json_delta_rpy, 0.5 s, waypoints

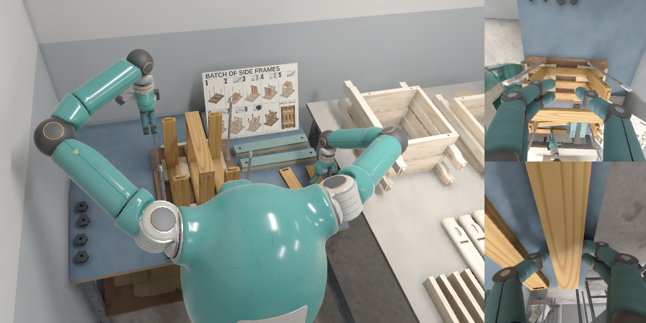R 348 -422 22, -31 0 -95, 0 -100 0, 49, tips 0 -33 146, 12 33 147, -12 33 147. L 438 219 421, 0 0 -100, 100 1 0, 30, tips 0 24 145, 12 -23 147, -12 -23 147. Base. Camera -523 226 1360, 62 -21 -76, -25 -97 7

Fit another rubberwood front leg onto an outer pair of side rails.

{"right": {"position": {"x": -0.3, "y": 0.3, "z": 5.0}, "grip": 0.23, "thumb": {"thumb_x": 0.0, "thumb_y": 26.3, "thumb_z": -8.2}, "index": {"index_x": 0.0, "index_y": -20.2, "index_z": -4.6}, "middle": {"middle_x": 0.0, "middle_y": -21.0, "middle_z": -5.1}}, "left": {"position": {"x": -0.3, "y": -0.2, "z": 0.7}, "thumb": {"thumb_x": 0.0, "thumb_y": 0.3, "thumb_z": 0.0}, "index": {"index_x": 0.0, "index_y": -0.1, "index_z": -0.1}, "middle": {"middle_x": 0.0, "middle_y": -0.6, "middle_z": 0.0}}, "base": {"forward": -0.3, "left": 0.4, "turn_left": 0.0}}
